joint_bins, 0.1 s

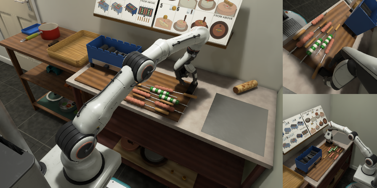R joints 18 53 42 -22 102 -142, 742 -228 947, 7 -48 -88, 1 88 -48, 24, tips 21 35 176, 22 98 178, 9 62 105, -14 57 94, -30 55 85. Torso joints 470. Base. Camera -224 -400 1678, 67 33 -66, 47 -88 3

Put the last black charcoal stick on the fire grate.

128 128 130 129 125 129 44 128 128 128 128 128 128 128 128 128 128 128 128 128 128 128 128 128 128 128
